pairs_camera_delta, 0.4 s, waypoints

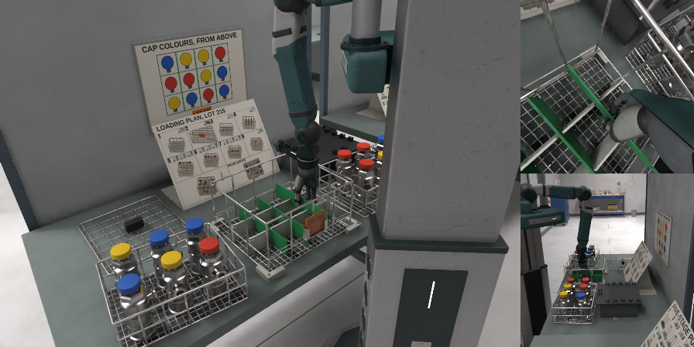R 112 101 1163, -38 92 1, 60 24 76, 0, tips 20 60 115, 23 70 97, 5 71 103. Base. Camera 1443, -6 -88 -46

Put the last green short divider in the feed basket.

position x=+1 y=+8 z=+5 rotation rx=+0.0 ry=+0.0 rz=+0.0 thumb thumb_x=+2 thumb_y=+11 thumb_z=-9 index index_x=+0 index_y=-2 index_z=+1 middle middle_x=+0 middle_y=-1 middle_z=+0 | base forward=+0 left=+0 turn_left=+0.0
